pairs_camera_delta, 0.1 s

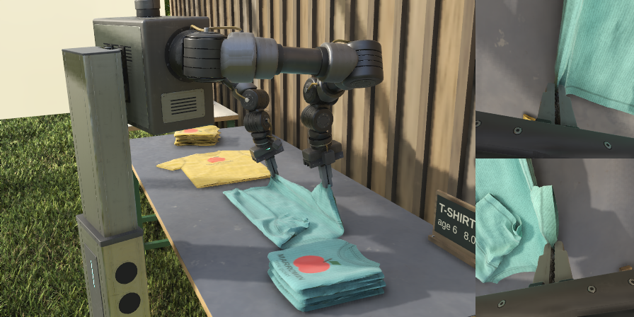R 271 75 1571, 20 92 34, 92 -30 26, 3. L 134 53 1905, 31 87 37, -89 41 -21, 3. Base. Camera 673, -3 -96 -29

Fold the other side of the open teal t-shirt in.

R: position x=-48 y=+6 z=-16 rotation rx=+0.8 ry=+0.9 rz=-3.0 grip=-3 | L: position x=-19 y=+3 z=-6 rotation rx=+1.7 ry=+1.4 rz=-4.9 grip=-2 | base forward=+0 left=+0 turn_left=+0.0
